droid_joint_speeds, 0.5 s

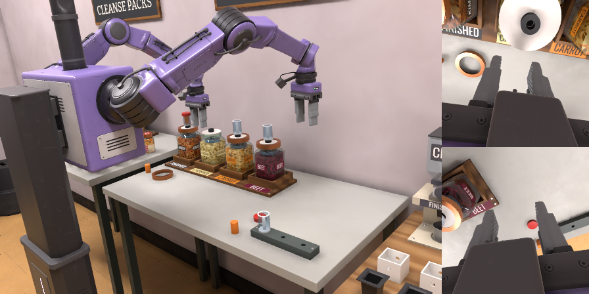R joints 128 27 19 65 -10 -82 44, 615 -360 262, 0 0 -100, -28 -96 0, 51. L joints 130 -7 11 77 12 -62 32, 584 128 200, 0 0 -100, 0 -100 0, 37. Torso joints 799. Base. Camera -442 -1056 593, 66 69 -30, 70 -71 -9

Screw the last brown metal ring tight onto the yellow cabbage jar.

[0.01, 0.00, 0.00, 0.01, 0.00, 0.00, 0.00, 0.46, 0.02, 0.10, -0.12, 0.71, -0.26, 0.81, -0.32, 0.00, 0.000, 0.000, 0.000, 0.000]
